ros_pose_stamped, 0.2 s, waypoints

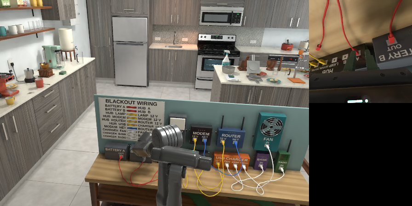R 513 131 90, 47 -17 -87, 34 94 1, 22. Base. Camera -682 6 983, 91 10 -40, 12 -99 2
pose: {position: {x: 0.5132, y: 0.1308, z: 0.0902}, orientation: {x: 0.168, y: 0.951, z: -0.042, w: 0.255}}
gripper: {position: 0.0218}
base: {forward: 0.0000, left: 0.0000, turn_left: 0.000}

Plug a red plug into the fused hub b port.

pose: {position: {x: 0.5021, y: 0.0275, z: 0.0826}, orientation: {x: 0.378, y: 0.889, z: -0.100, w: 0.239}}
base: {forward: 0.0000, left: 0.0002, turn_left: 0.000}
